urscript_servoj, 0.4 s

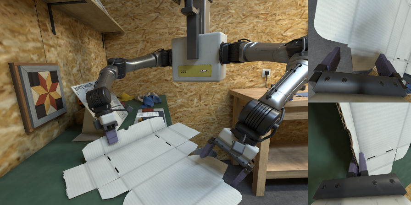R joints 84 19 -108 56 111 -61 -124, 670 -122 63, 1 28 -96, 43 86 26, 3. L joints 87 44 -117 75 124 -37 0, 634 270 47, 24 -47 -85, -26 -87 42, 94. Torso joints 379. Base. Camera 1082 357 343, -81 -54 -22, -54 84 -6
servoj([1.4740, 0.3356, -1.8799, 0.9771, 1.9427, -1.0689, -2.1626]) # right
rq_move(248) # right
servoj([1.5148, 0.7597, -2.0380, 1.3090, 2.1654, -0.6483, -0.0043]) # left
rq_move(0) # left
set_torso([0.379])
set_base([0.000, 0.000, 0.0000])

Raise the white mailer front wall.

servoj([1.4751, 0.3362, -1.8815, 0.9796, 1.9431, -1.0690, -2.1545]) # right
rq_move(255) # right
servoj([1.5477, 0.7506, -2.0795, 1.3799, 2.1251, -0.6010, 0.0810]) # left
set_base([0.000, 0.000, 0.0001])
